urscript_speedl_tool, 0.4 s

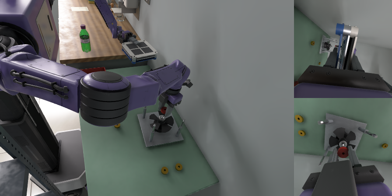R 150 550 469, 0 100 0, -62 0 78, 34. L 1 493 898, 66 1 -75, 1 -100 0, 36. Base. Camera 696, 9 71 69, 99 -13 0

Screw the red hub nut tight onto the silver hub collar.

speedl(in_tool([0.000, 0.002, 0.068, 0.00, 0.00, 0.00]), a=5) # right
rq_move(190) # right
speedl(in_tool([0.000, 0.000, 0.000, 0.00, 0.00, 0.00]), a=5) # left
rq_move(255) # left
set_base([0.000, 0.000, 0.000])
